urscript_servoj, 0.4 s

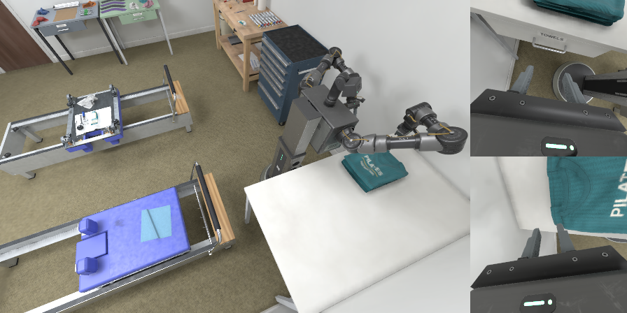R joints 131 41 -115 126 -73 6 74, 499 -279 1042, 34 -1 -94, -93 -15 -34, 33. L joints 104 33 -107 127 -40 1 -86, 425 52 940, 1 -58 -81, -100 -1 0, 59. Torso joints 674. Base. Camera -789 -669 2081, 17 52 -84, 94 -35 -2
servoj([2.2864, 0.7169, -2.0117, 2.2023, -1.2672, 0.1084, 1.2898]) # right
rq_move(179) # right
servoj([1.8104, 0.5824, -1.8753, 2.2112, -0.6970, 0.0222, -1.4967]) # left
rq_move(119) # left
set_torso([0.674])
set_base([0.000, 0.000, 0.0000])

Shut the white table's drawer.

halt
